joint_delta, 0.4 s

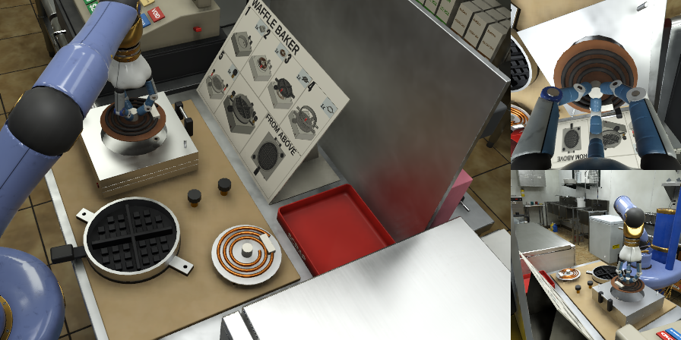R joints 5 40 64 79 -36 82 14, 481 277 143, 0 0 -100, 72 70 0, 15, tips 0 -16 145, 13 8 145, -13 8 145. Torso joints 480. Base. Camera 256 -578 938, 37 56 -74, 88 -46 8

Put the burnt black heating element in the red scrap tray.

R617444526543506481441512t500529481i465479468m535479469 B500500500
